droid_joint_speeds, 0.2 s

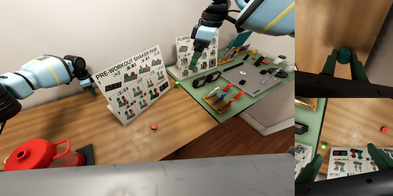R joints 130 37 -86 86 102 -105 -5, 538 -223 306, 0 0 -100, -82 57 0, 98. L joints 108 33 -99 53 94 -77 -46, 643 332 42, 0 0 -100, 91 41 0, 28. Torso joints 434. Base. Camera 175 -5 519, 63 -4 -77, -6 -100 0

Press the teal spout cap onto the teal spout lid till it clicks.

[0.00, 0.00, 0.00, 0.00, 0.00, 0.00, 0.00, 0.11, 0.30, 0.52, 0.08, 0.87, -0.06, -0.29, 0.34, 0.83, 0.000, 0.000, 0.000, 0.00]
